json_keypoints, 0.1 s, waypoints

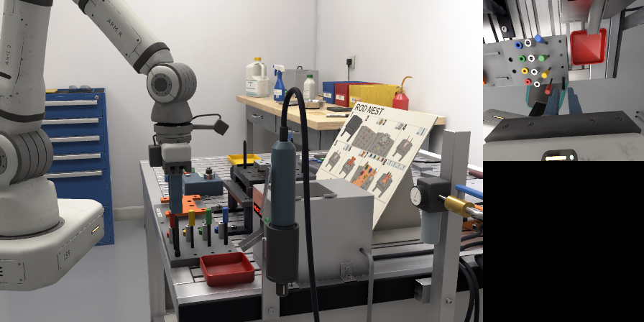R 421 -106 918, 0 0 -100, 34 -94 0, 16. Camera 627 -976 1190, -9 97 -21, 100 9 -1
{"arm": {"points": [421.4, -106.2, 1038.1, 415.0, -89.3, 918.1, 427.0, -122.9, 918.1]}}

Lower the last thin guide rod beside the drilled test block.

{"arm": {"points": [420.6, -106.2, 1018.6, 414.8, -89.2, 898.6, 427.2, -122.7, 898.6]}}
